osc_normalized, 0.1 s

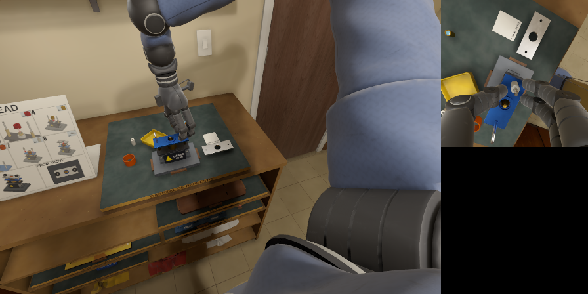R 628 -235 155, -6 -4 -100, -99 -11 6, 24, tips 0 -24 176, 15 23 178, -15 22 178. Base. Camera 123 -53 588, 58 -41 -70, -57 -82 0

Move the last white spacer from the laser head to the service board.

[0.000, 0.000, -0.003, 0.000, 0.000, 0.000, 0.80, 0.000, 0.000, 0.000, 0.000, 0.000, 0.000, 0.000, 0.000, 0.000, 0.000, 0.000, 0.000]
